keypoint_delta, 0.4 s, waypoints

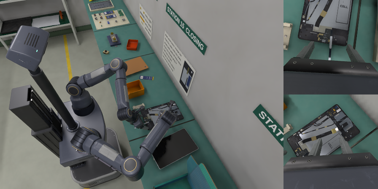R 166 1012 600, 13 80 58, 98 0 -22, 50. L 6 1058 570, 49 84 22, 41 1 -91, 93. Base. Camera 1897, 0 80 61, 100 1 0

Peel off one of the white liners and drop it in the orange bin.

R500543498549498491452498513 L499517499477498558527499445 B500500500
